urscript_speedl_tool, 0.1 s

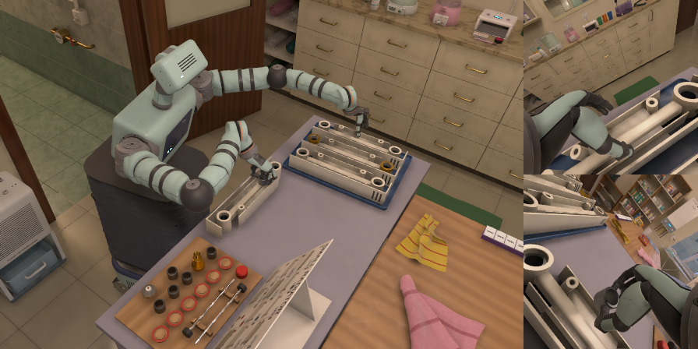R 45 1030 1042, 0 100 -1, 90 0 -44, 16, tips 14 18 91, 14 57 92, 5 37 53. L 438 1038 1348, 24 94 -26, -50 -11 -86, 66, tips 13 0 104, 18 -79 105, 3 -79 105. Base. Camera 1968, 3 69 72, 100 -4 0

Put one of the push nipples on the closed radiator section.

speedl(in_tool([0.235, -0.011, 0.004, 0.00, 0.00, -0.34]), a=5) # right
rq_move(251) # right
set_thumb([0.000, 0.000, 0.000]) # right
set_index([0.000, 0.000, 0.000]) # right
set_middle([0.000, 0.000, 0.000]) # right
speedl(in_tool([0.000, 0.000, 0.000, 0.00, 0.00, 0.00]), a=5) # left
rq_move(46) # left
set_thumb([0.000, 0.000, 0.000]) # left
set_index([0.000, 0.000, 0.000]) # left
set_middle([0.000, 0.000, 0.000]) # left
set_base([0.000, 0.000, 0.00])
